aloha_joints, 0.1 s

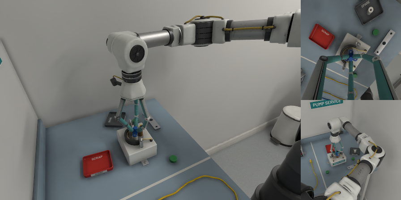R joints 81 14 -83 76 -100 92 11, 540 66 107, 0 0 -100, -64 -77 0, 13, tips 0 -13 199, 11 7 199, -11 7 199. Torso joints 444. Base. Camera 296 476 550, 34 -76 -56, -91 -41 0
[1.407, 0.240, -1.453, 1.331, -1.752, 1.604, 0.196, 0.08, 0.000, -0.013, 0.199, 0.011, 0.007, 0.199, -0.011, 0.007, 0.199, 0.444, 0.000, 0.000, 0.000]

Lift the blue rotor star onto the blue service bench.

[1.407, 0.240, -1.453, 1.331, -1.752, 1.604, 0.196, 0.00, 0.000, -0.006, 0.197, 0.001, 0.001, 0.195, -0.001, 0.001, 0.195, 0.444, 0.000, 0.000, 0.000]
